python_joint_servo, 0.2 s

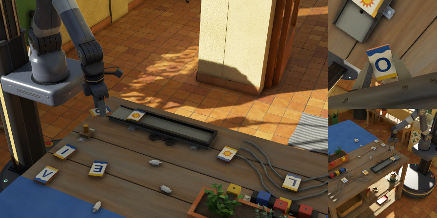R joints 29 31 94 5 54 -85, 442 -192 85, 5 5 -100, 80 -60 1, 44. Torso joints 444. Base. Camera 1228 -1261 962, -37 74 -56, 89 45 0
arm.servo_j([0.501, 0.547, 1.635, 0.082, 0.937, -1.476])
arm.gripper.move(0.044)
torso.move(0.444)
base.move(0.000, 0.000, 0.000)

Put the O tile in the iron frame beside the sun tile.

arm.servo_j([0.385, 0.523, 1.675, 0.092, 0.943, -1.697])
arm.gripper.move(0.038)
